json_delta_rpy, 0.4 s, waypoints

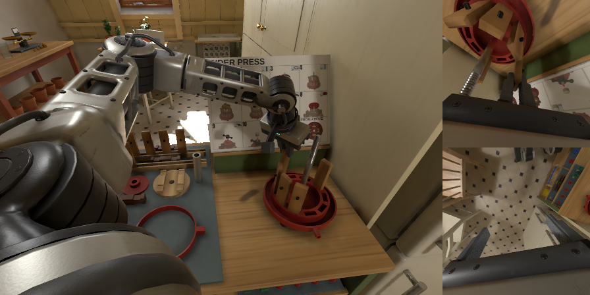R 369 -283 428, 0 0 -100, 0 100 0, 110. L 532 324 175, 42 3 -91, -7 100 0, 11. Base. Head 52 37. Camera 94 68 538, 50 63 -60, 78 -62 0

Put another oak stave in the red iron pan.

{"left": {"position": {"x": 0.8, "y": 0.7, "z": -8.4}, "grip": 0.00}, "base": {"forward": -0.2, "left": 0.0, "turn_left": 0.0}}
